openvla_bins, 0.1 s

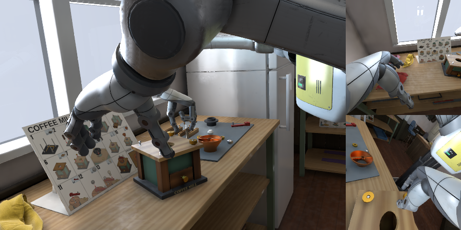R 38 43 1060, 9 97 21, 99 -11 7, 20, tips 14 25 134, 17 76 136, 7 47 80, -11 43 71. L -64 38 445, 15 71 68, 95 9 -31, 104, tips 9 10 133, 25 -112 135, 6 -113 135, -11 -113 131. Base. Camera 473, -8 -97 -23

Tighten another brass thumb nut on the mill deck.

127 128 130 125 106 123 49 128 128 128 128 128 128 128 128 128 128 128 128 128 128 128 128 128 128 255 128 128 128 128 128 128 128 128 128 128 128 128 128 128 128
